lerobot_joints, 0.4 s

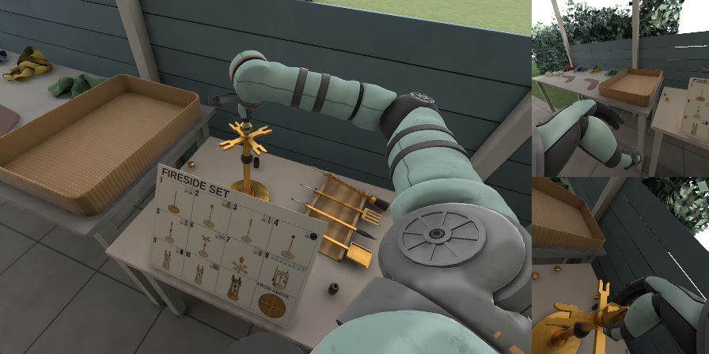R joints 55 71 -43 102 80 -104 108, 544 -371 310, 0 0 -100, 81 -59 0, 30, tips 12 17 105, 21 60 105, 6 60 105. L joints 14 77 -6 97 132 -65 24, 460 359 321, -11 -64 -76, -99 17 0, 46, tips 13 -10 105, 18 -68 105, 3 -69 105. Torso joints 290. Base. Head -39 44. Camera 96 -51 702, 51 -46 -73, -63 -78 5
{"right_j1.pos": 54.8, "right_j2.pos": 70.6, "right_j3.pos": -43.3, "right_j4.pos": 101.8, "right_j5.pos": 80.3, "right_j6.pos": -104.2, "right_j7.pos": 107.9, "right_grip.pos": 38, "right_thumb_x.pos": 11.6, "right_thumb_y.pos": 17.1, "right_thumb_z.pos": 104.6, "right_index_x.pos": 20.5, "right_index_y.pos": 59.6, "right_index_z.pos": 105.4, "right_middle_x.pos": 5.8, "right_middle_y.pos": 60.3, "right_middle_z.pos": 105.2, "left_j1.pos": 14.3, "left_j2.pos": 77.4, "left_j3.pos": -5.5, "left_j4.pos": 97.2, "left_j5.pos": 132.2, "left_j6.pos": -65.2, "left_j7.pos": 24.4, "left_grip.pos": 57, "left_thumb_x.pos": 12.8, "left_thumb_y.pos": -9.8, "left_thumb_z.pos": 104.7, "left_index_x.pos": 17.8, "left_index_y.pos": -68.4, "left_index_z.pos": 105.4, "left_middle_x.pos": 3.3, "left_middle_y.pos": -68.9, "left_middle_z.pos": 105.2, "t1.pos": 289.9, "forward.pos": 0.0, "left.pos": 0.0, "turn_left.pos": 0.0, "pan.pos": -38.9, "tilt.pos": 43.5}

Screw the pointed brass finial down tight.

{"right_j1.pos": 49.1, "right_j2.pos": 74.0, "right_j3.pos": -37.8, "right_j4.pos": 101.5, "right_j5.pos": 80.3, "right_j6.pos": -85.9, "right_j7.pos": 77.2, "right_grip.pos": 52, "right_thumb_x.pos": 13.0, "right_thumb_y.pos": 10.4, "right_thumb_z.pos": 104.6, "right_index_x.pos": 20.5, "right_index_y.pos": 66.9, "right_index_z.pos": 105.4, "right_middle_x.pos": 5.8, "right_middle_y.pos": 67.2, "right_middle_z.pos": 105.2, "left_j1.pos": 14.3, "left_j2.pos": 77.4, "left_j3.pos": -5.5, "left_j4.pos": 97.2, "left_j5.pos": 132.2, "left_j6.pos": -65.1, "left_j7.pos": 24.4, "left_grip.pos": 58, "left_thumb_x.pos": 12.9, "left_thumb_y.pos": -9.5, "left_thumb_z.pos": 104.7, "left_index_x.pos": 17.8, "left_index_y.pos": -67.7, "left_index_z.pos": 105.4, "left_middle_x.pos": 3.3, "left_middle_y.pos": -69.0, "left_middle_z.pos": 105.2, "t1.pos": 290.0, "forward.pos": 0.0, "left.pos": 0.0, "turn_left.pos": 0.0, "pan.pos": -38.9, "tilt.pos": 43.5}
